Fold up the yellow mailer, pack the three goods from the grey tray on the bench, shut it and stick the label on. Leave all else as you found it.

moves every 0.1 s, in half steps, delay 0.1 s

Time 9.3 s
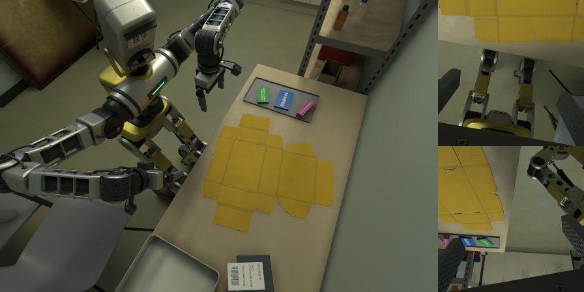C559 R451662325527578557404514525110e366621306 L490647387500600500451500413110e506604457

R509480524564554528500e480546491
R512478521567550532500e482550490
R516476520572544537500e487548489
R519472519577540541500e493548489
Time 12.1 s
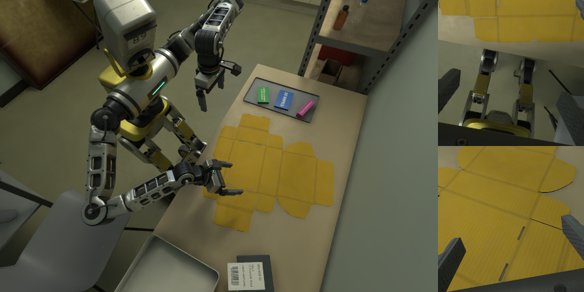C559 R509697332576563516529489405110e401672295 L490647387500600500451500413110e506604457

R459538507510516552500e536480500
R458530500508520549500e532472498
R458518494505524546500e532472500
R460508488504526544500e529472502
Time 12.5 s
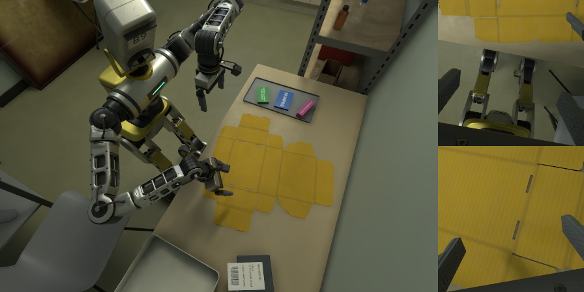C559 R500706334549586515519506402110e409667295 L490647387500600500451500413110e506604457

R462502487503526541500e527468501
R465496486502526537500e523470501
R467492485500524532500e518474502
R471488486499522527500e516478503
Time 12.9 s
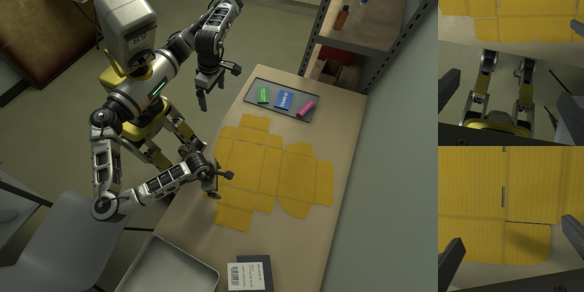C559 R492706331523597510497511401110e414661295 L490647387500600500451500413110e506604457

R475488487499520523500e512480502
R480488491498518518500e510480501
R484490492499514515500e506482500
R487490494499510510500
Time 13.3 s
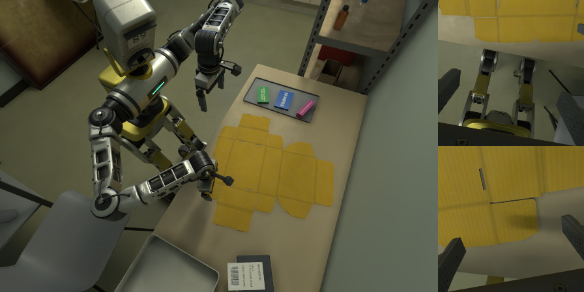C559 R486704328507600507480508402110e417656296 L490647387500600500451500413110e506604457

R491494495499506508500
hold
hold
L509546510500494500494
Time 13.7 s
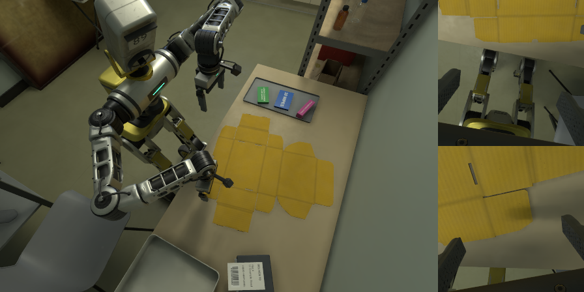C559 R485703327502600506474506404110e418654296 L490647387500600500451500413110e506605457

L517590519497490501487e530528529
L523608525497488503500e534536535
L521606524496488501494e531538532
L519606524497488501500e527542526
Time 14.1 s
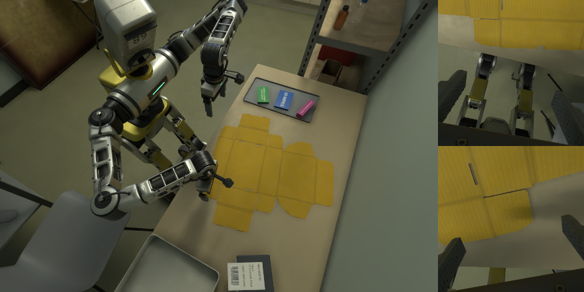C559 R485703327502600506474506404110e417654296 L494665391499600498458498409091e512612463

L519604524497488501493
L521606524497486501500
L521606524496486501494
L519604524496488501500e519544519
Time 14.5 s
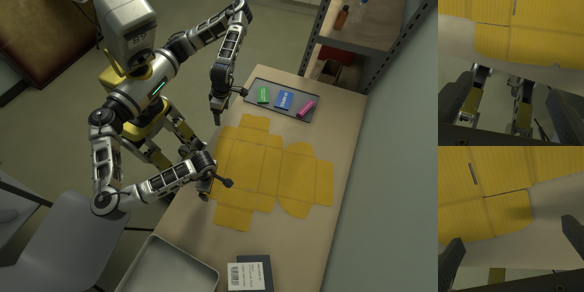C559 R485703327502600506474506404110e417654296 L498688396498600496467496406078e518622468

L521602526497490501500e516542516
L528600531498492499500
L532590536
L521554524500498500500
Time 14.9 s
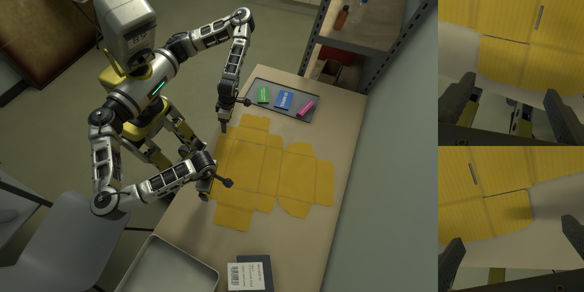C559 R485703327502600506474506404110e417654296 L502708401498600494473494404078e520630471

L508518509
hold
hold
R499534502500502500484 L501510498
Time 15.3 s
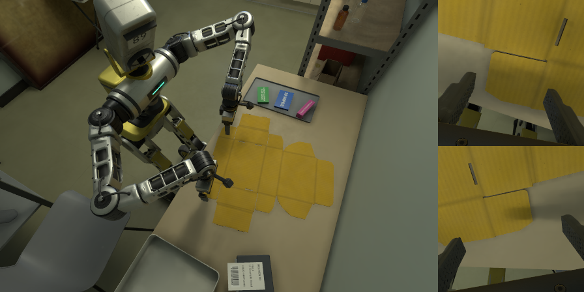C559 R485703327502600506474506404110e417654296 L505715404498600494474494404078e521634473

R501568504500502500467 L499520496
R501584504 L499524496
R502578505 L499524496
R501558503 L499524497
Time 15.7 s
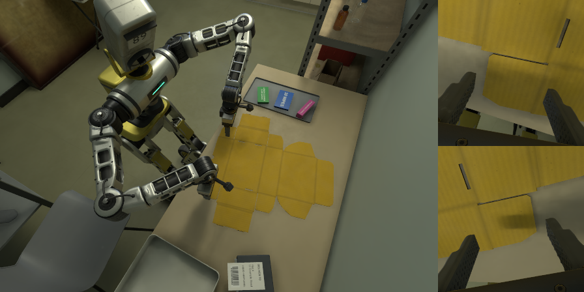C559 R485714328502600506474506404077e418659296 L505719404499600494474494404078e522635472

R500536500 L500524500
R500520500498500499500 L500520500
R499514502 L500514500
R499510502 L501508498
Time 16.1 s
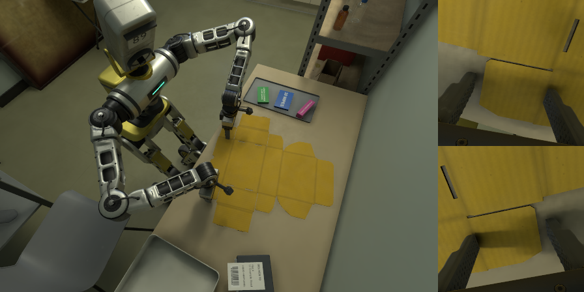C559 R485723328502600506473506404077e418663297 L505724404499600494474494404078e523638470

hold
hold
R501506509502500501500 L498504493500500500500e499496489
R504502514499500502500 L496502486e500494483
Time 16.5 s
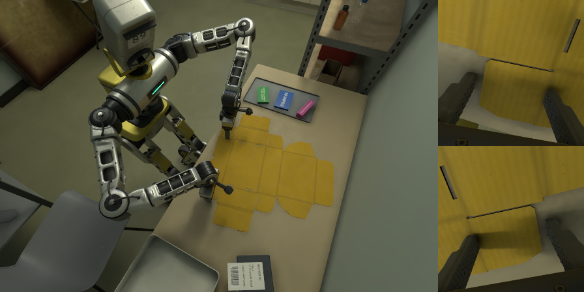C559 R485723328502600504473504404077e418663297 L505724404499600495474495403078e523638469

R504502518 L496500482499500502500
R501502515 L497498484500500500500
R501500509497498501500 L499498491501500498500
R502500507495498502500 L499498491503500499497
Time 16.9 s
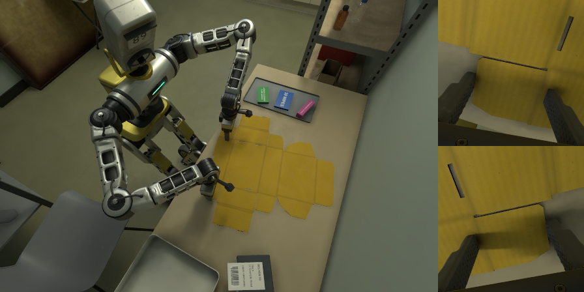C559 R485723330501600502473503404078e421663297 L505724402500600498474498403079e523637465

R502498507493498502500 L499496491507500498500
R499496508493500502500 L498494493507502498500
R490496518495504502500 L501494498504506499500
R479496531497510501500 L502496505500512500500
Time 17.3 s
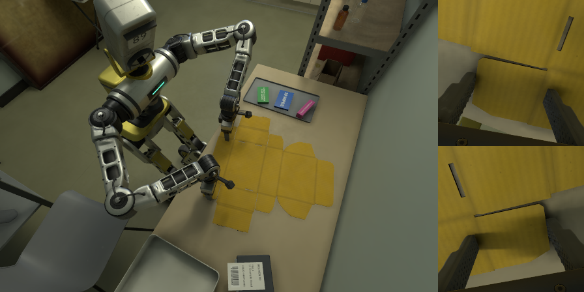C559 R485723330499600497473497404078e422662298 L505723402501600504474504404077e522636462

R470496543500514500500 L502494511498516499500
R467496548503516499500 L503494516497518501500
R465496552503518499500 L505494516497520501500
R465496552502520501500e504498501 L506494515497520501500
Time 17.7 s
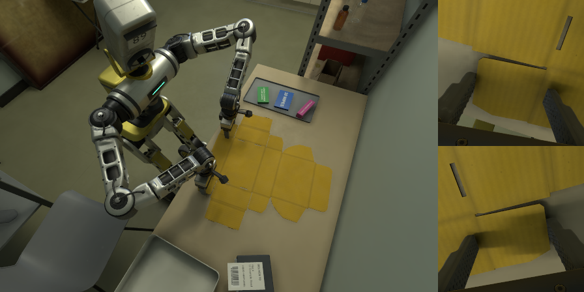C559 R478722338498600494462494408078e422663298 L506722406502600506463506407077e522635466

R471494547502516501500 L504494512498518499500
R477492541504512499500 L502492507497514501500
R490486528510508497500 L498484499492508504500
R500476519513502494500 L494476492487502506500
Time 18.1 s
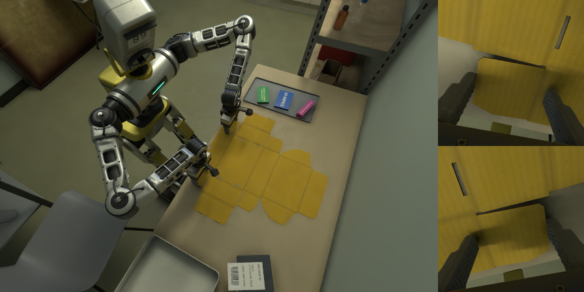C559 R473721345497600494453493412078e422662298 L507721409503600506453507412077e522635469

R507470517518500491500 L492470487482500509500
R509470518520500490500 L491470484480500510500
R509478518521500488500 L489478482480502510500
R510484520521500488500 L488484481479502512500
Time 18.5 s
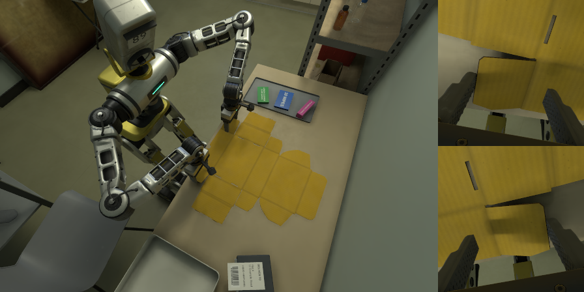C559 R473716347502600503451503413079e419661297 L507715408498600496452496412077e521634476

R517476531524498487500 L483476469476500513500
R523466544529498484492 L474466457473500516493e495502520
R528468554531498483500 L471468448468502519500e497506516
R529486557533498484476 L470484447468502519476
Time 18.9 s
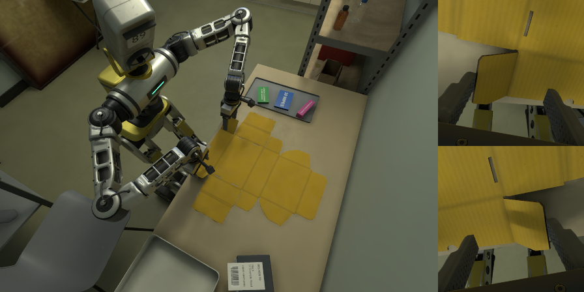C559 R475708350509598515452518414073e415660295 L505708405492598484453482414073e520634481

R525506549533500484500 L475506455468500519500
R519524536532500486484 L479522463470500519484
R515540531527500488500 L483538471476500515500
R517538529521500488500 L483536469480500510500
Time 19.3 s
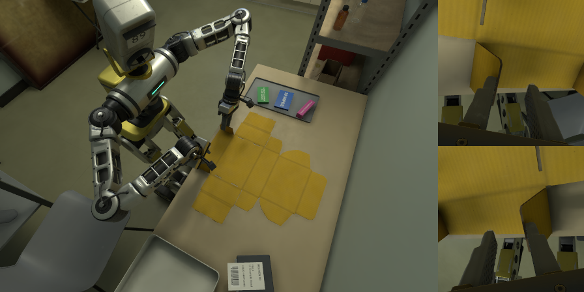C559 R480707360520591537456542421033e412665295 L499707395479591463457458421033e520640484

R516536529 L483536471487500506500
R516542529 L484542473
R514544522e518516508 L488544479
R508540513501500498500 L494540487
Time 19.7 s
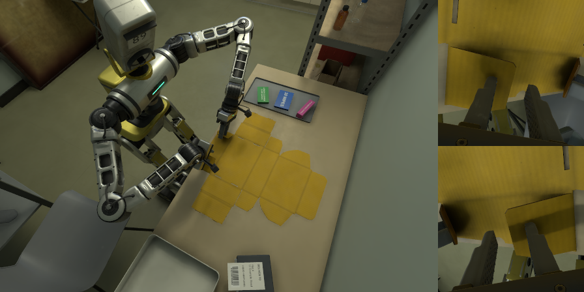C559 R483714366523587543458549424033e414670297 L496714389476587457458450424033e522645481

R504522506 L498524493
R500504500500500500503 L501502498500500500503
R500466487494500504500 L513464506506500496500e496470505
R500426468486500510513 L528424518513500492512e490442511
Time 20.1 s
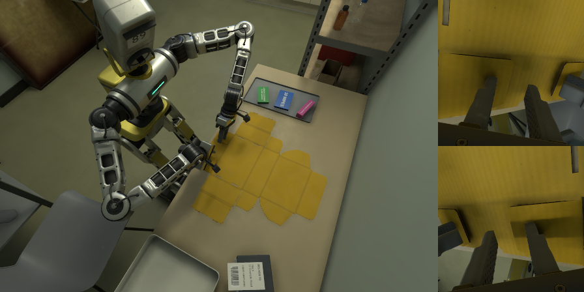C559 R484718368524587543458550424034e416671298 L495719387476587457458450424034e523646478

R509418450476500513500 L548418521524500487500e490438499
R521440433471500516508 L567442519529500484509
R541470417474500514500 L592470508528500486500
R559492408479500512507 L609490497521500488507
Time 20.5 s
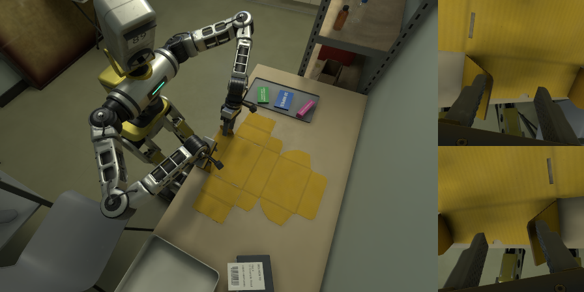C559 R486704357516594529454533418055e421661297 L505705391484594470455466417056e521635477

R571508404484500509500 L620508490516502491500
R577518404485500507507 L623518487515500493507e507510448
R580522403485500507500 L623524485515500493500e505510436
R579526405485500507508 L622528483513500492507
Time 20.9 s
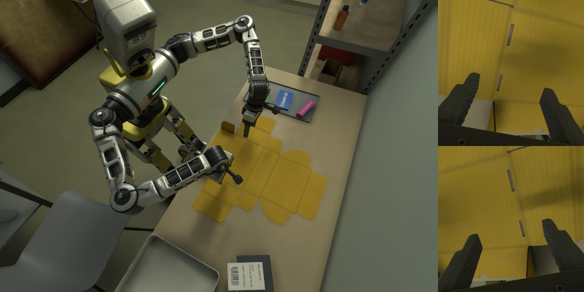C559 R501705337509598516452519414069e429658301 L530705390490598484453481414070e522636468

R573546411485500506500e558502539 L615546485512500489500
R562560424485500506500e559506544 L597560489512500489500
R535544453 L557544494
R512516483 L520518498503500497500
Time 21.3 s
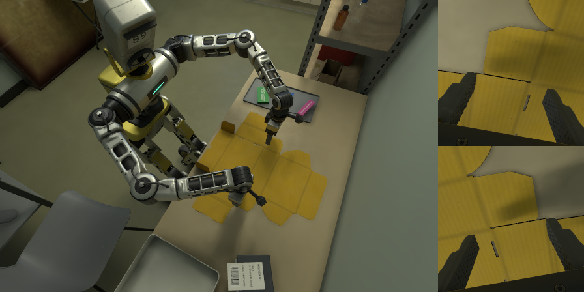C559 R516714318503600507451507413077e442658309 L554714387496600493452492413077e523643453

hold
L500500500
hold
hold
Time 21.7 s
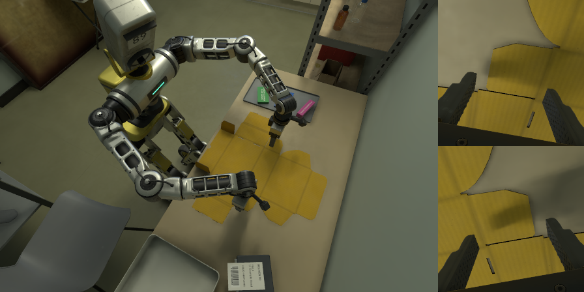C559 R517716316503600505451506413077e444659310 L556716387497600495452494413077e522645450

R504524501 L499524496
R507544504 L501544492
R507542504499498502500 L499542491
R504522506497498501500 L498522493501500498500
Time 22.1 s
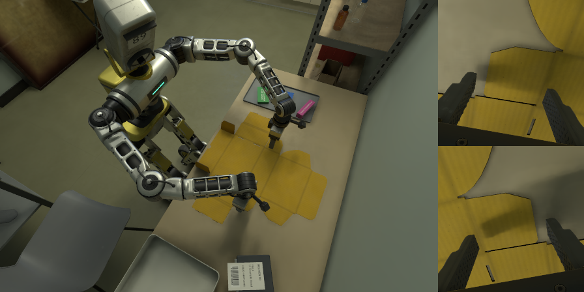C559 R518722317503600505451506413077e445662312 L556722386497600495452494413077e522649448

R505508510 L494508492
R505504510497500501500 L493504489503500499500
R507502511 L493500489
R506502513 L496500492503500499500
